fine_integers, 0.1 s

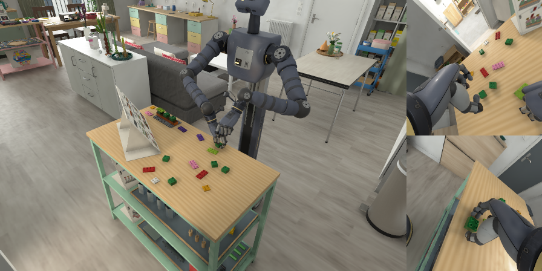R 456 127 19, -1 0 -100, 14 99 0, 44, tips 15 18 124, 23 77 125, 6 77 125, -10 40 65, -21 39 59. L 559 236 183, 0 0 -100, -100 8 0, 25, tips 16 -19 106, 16 -75 107, 7 -43 74, -10 -40 66, -22 -39 60. Base. Camera 1388 850 893, -61 -55 -57, -69 73 3
45585,12678,1909,-2187,-31280,63,4380,1529,1819,12411,2350,7682,12523,599,7716,12496,-980,4024,6532,-2095,3945,5891,55949,23597,18264,-21299,23082,4,2504,1623,-1892,10641,1634,-7478,10720,653,-4315,7420,-956,-4016,6578,-2150,-3870,5966,0,0,0

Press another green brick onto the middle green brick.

45588,12704,1964,-2189,-31279,59,4891,1530,1478,12416,2355,7868,12519,676,7885,12488,-984,4022,6548,-2065,3954,5909,55938,23577,18271,-21298,23083,6,2523,1597,-1892,10671,1623,-7438,10717,655,-4316,7430,-957,-4021,6589,-2132,-3863,5962,11,0,0
